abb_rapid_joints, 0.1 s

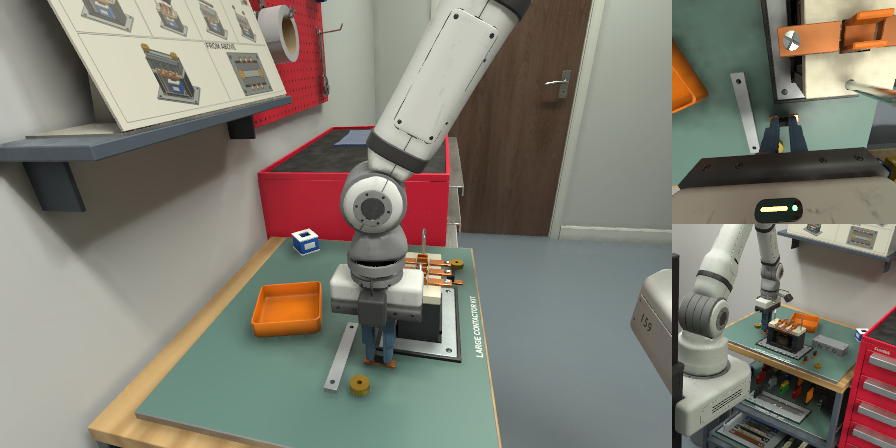R joints -11 33 118 0 30 -82, 516 87 839, -1 0 -100, -100 -5 1, 13. Torso joints 483. Base. Camera 429 458 1199, 31 -86 -40, -95 -31 -7
MoveAbsJ [-10.8,33.2,117.5,0.0,29.6,-82.0], vmax, fine, tool0;
g_MoveTo 12.7;
Set_torso [483.2];
Set_base [0.0,0.0,0.0];

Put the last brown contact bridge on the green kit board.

MoveAbsJ [-10.8,33.8,117.6,0.0,28.9,-82.1], vmax, fine, tool0;
g_MoveTo 0.0;
